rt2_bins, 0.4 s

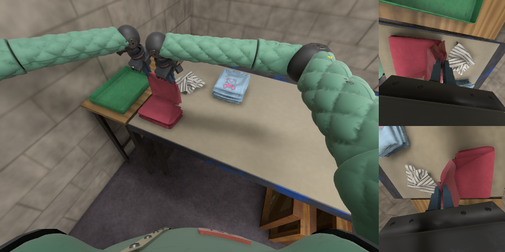R 803 85 1028, 29 -15 -94, -83 45 -33, 7. L 867 208 1026, 29 -15 -94, 84 -44 33, 7. Base. Head 0 52. Camera 143 3 1520, 61 0 -79, 0 -100 0

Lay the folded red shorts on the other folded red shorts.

0 105 138 103 118 110 128 243 104 139 103 118 110 128 240 128 128 128 128 128
